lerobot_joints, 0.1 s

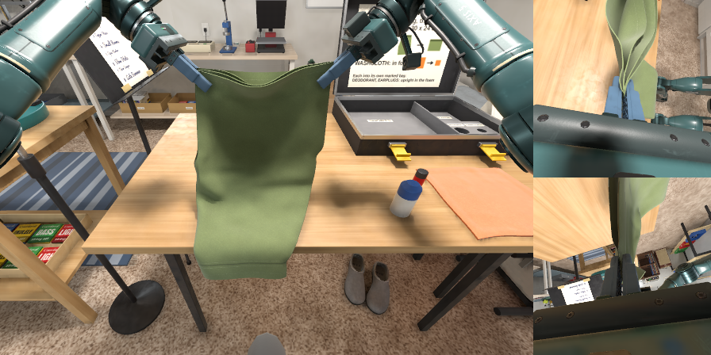R joints 97 21 -58 41 -68 101 -55, 594 -113 1058, -6 71 -70, -100 0 8, 4. L joints 98 23 -63 43 116 -99 -57, 593 123 1051, -5 -71 -70, -100 0 7, 4. Torso joints 247. Base. Head 0 38. Camera 116 0 1188, 79 0 -62, 0 -100 0
{"right_j1.pos": 97.4, "right_j2.pos": 20.5, "right_j3.pos": -57.7, "right_j4.pos": 41.1, "right_j5.pos": -67.6, "right_j6.pos": 100.8, "right_j7.pos": -55.3, "right_grip.pos": 4, "left_j1.pos": 98.1, "left_j2.pos": 22.9, "left_j3.pos": -62.6, "left_j4.pos": 42.8, "left_j5.pos": 116.2, "left_j6.pos": -99.2, "left_j7.pos": -56.7, "left_grip.pos": 4, "t1.pos": 247.1, "forward.pos": 0.0, "left.pos": 0.0, "turn_left.pos": 0.0, "pan.pos": 0.0, "tilt.pos": 38.0}

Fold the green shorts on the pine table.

{"right_j1.pos": 93.9, "right_j2.pos": 23.4, "right_j3.pos": -57.6, "right_j4.pos": 47.4, "right_j5.pos": -68.5, "right_j6.pos": 97.0, "right_j7.pos": -56.0, "right_grip.pos": 0, "left_j1.pos": 94.7, "left_j2.pos": 25.6, "left_j3.pos": -62.0, "left_j4.pos": 48.6, "left_j5.pos": 114.9, "left_j6.pos": -95.4, "left_j7.pos": -57.4, "left_grip.pos": 0, "t1.pos": 247.2, "forward.pos": 0.0, "left.pos": 0.0, "turn_left.pos": 0.0, "pan.pos": 0.1, "tilt.pos": 37.9}
